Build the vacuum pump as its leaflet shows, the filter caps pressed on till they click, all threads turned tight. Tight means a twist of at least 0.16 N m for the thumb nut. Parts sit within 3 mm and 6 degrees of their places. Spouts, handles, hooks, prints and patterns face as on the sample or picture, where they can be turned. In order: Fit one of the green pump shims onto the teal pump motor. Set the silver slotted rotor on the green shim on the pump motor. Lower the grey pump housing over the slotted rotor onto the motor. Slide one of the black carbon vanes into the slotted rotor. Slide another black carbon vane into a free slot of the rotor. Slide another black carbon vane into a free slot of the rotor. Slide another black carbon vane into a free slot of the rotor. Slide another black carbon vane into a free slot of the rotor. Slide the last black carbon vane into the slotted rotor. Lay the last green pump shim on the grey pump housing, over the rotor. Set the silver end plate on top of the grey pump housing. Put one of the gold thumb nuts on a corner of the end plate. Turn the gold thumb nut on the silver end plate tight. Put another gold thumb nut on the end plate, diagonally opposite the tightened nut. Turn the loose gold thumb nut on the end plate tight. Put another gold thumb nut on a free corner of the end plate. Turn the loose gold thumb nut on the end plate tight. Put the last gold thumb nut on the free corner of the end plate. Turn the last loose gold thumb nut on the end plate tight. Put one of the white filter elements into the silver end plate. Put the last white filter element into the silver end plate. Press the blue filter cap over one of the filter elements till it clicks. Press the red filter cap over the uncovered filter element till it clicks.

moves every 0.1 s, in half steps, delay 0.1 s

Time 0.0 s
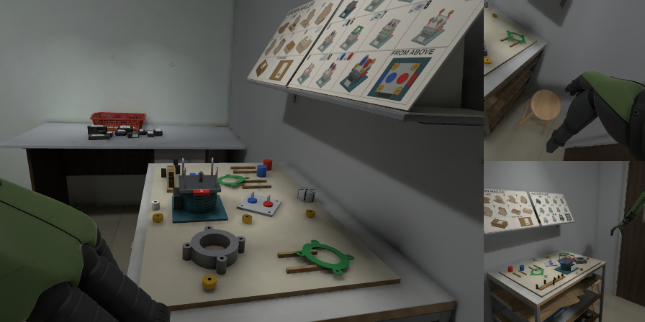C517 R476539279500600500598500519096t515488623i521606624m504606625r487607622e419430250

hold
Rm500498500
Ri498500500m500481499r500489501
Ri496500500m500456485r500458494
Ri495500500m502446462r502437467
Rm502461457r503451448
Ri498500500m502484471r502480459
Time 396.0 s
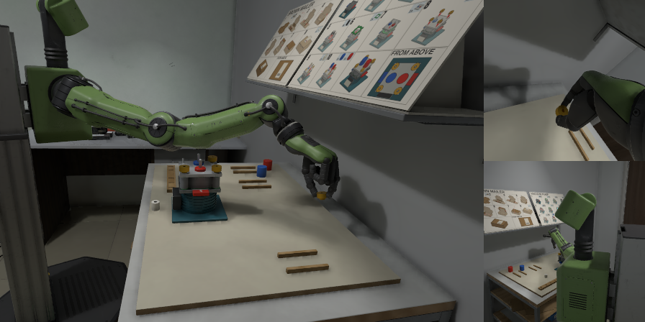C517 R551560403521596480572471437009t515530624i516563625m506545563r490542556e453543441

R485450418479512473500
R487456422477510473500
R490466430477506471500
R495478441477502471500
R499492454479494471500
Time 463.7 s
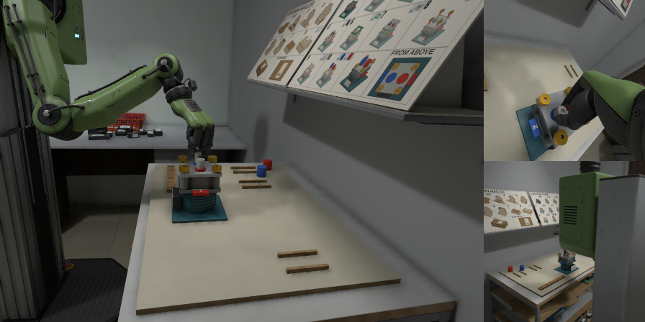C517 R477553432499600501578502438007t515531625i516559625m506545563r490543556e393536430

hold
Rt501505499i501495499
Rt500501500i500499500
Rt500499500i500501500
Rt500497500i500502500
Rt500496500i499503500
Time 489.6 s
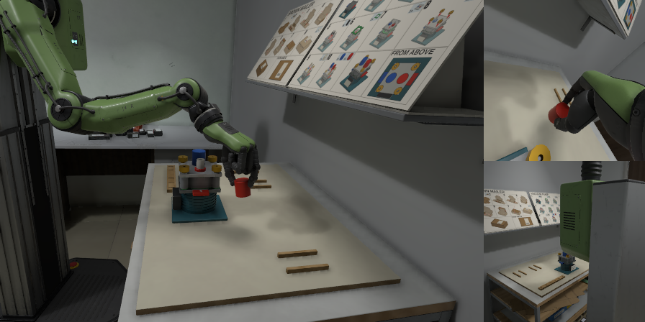C517 R505559405516598492584482450017t516524624i516567625m507545562r490543556e404532428

hold
hold
hold
R491480507502502502500
R482458516501504506500
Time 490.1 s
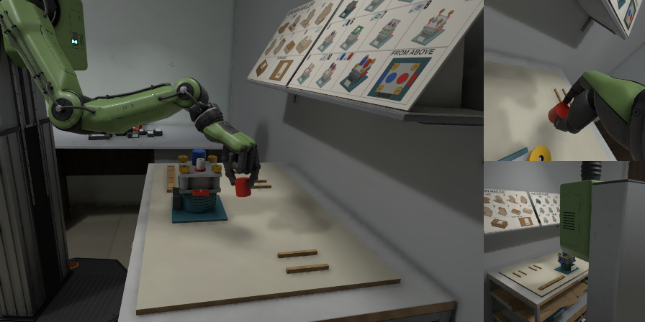C517 R505557406515598492584483449017t516524624i516567625m507545562r490543556e405532428

R469442523503506508500t500518495
R458436531505508511500
R446444536507508513500
R437456541508510515500
R429472542509510513500
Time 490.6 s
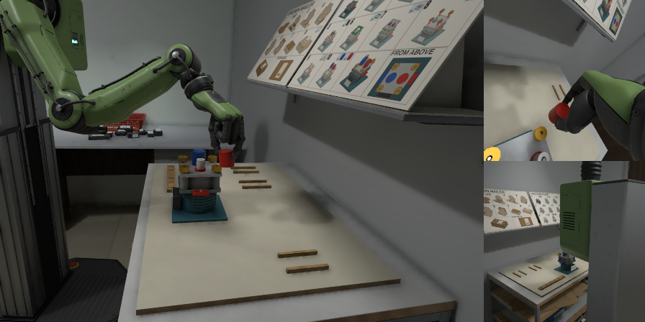C517 R492542415505600496582493443017t514524624i516567625m507545562r490543556e404532428

R429486540507508511500
R444504528505506509500
R466516516504504504500
hold
R498506504
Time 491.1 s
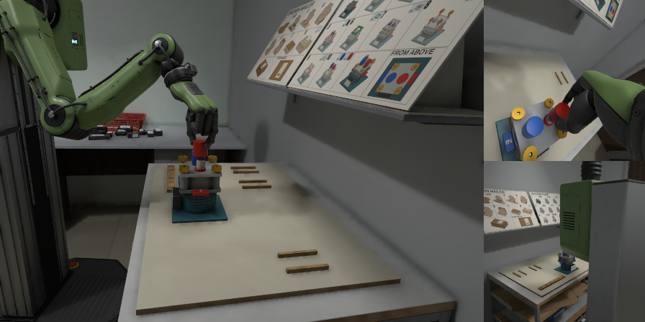C517 R479543421500600500579500439017t514524624i516567625m507545562r490543556e399536428

hold
Rt503517496
R500500500
R500502498500500502500
R502504498
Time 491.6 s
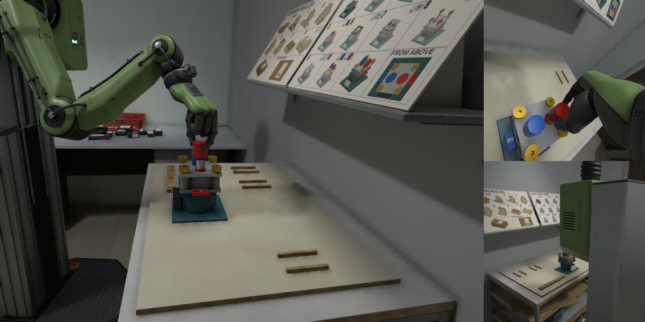C517 R479543421499600500579501439017t516524624i516567625m507545562r490543556e399536429

R504504500
R502506500
R500510500
R500512500t501518495
R500510500500498500500
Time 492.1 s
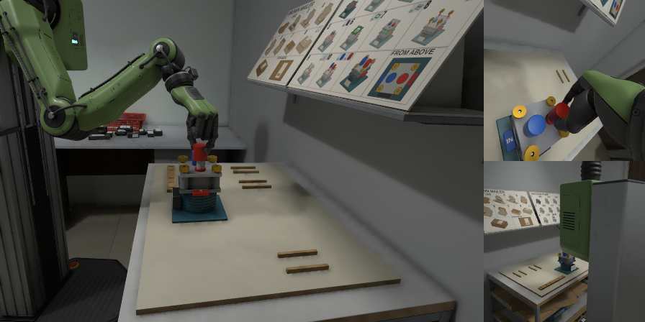C517 R480545421499600500579501439017t516524624i516567625m507545562r490543556e399536429

R500510502
R500512502
R500512500
R500512500
R500512500
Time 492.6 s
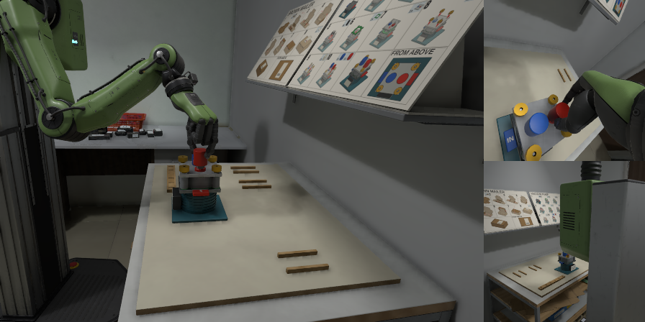C517 R480548421499600500580501440017t516524624i516567625m507545562r490543556e397537429

R500510500500498500500
R500510502
R500510502
R500510500
R500508500
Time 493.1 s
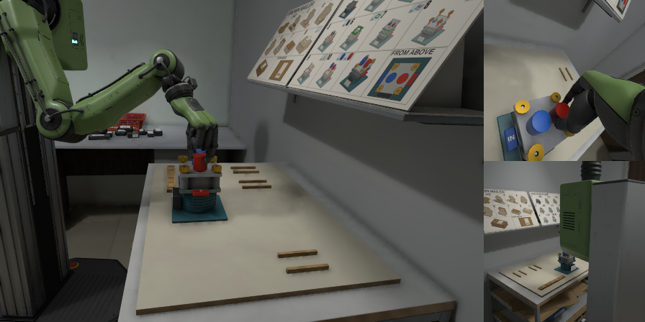C517 R480551421499600500580501440017t515524624i516567625m507545562r490543556e396538429

hold
hold
R500504500t502528491i504473490m500500501r500500501
R500508500t504540483i506462481
R500512500500498500500t504541483i506461481
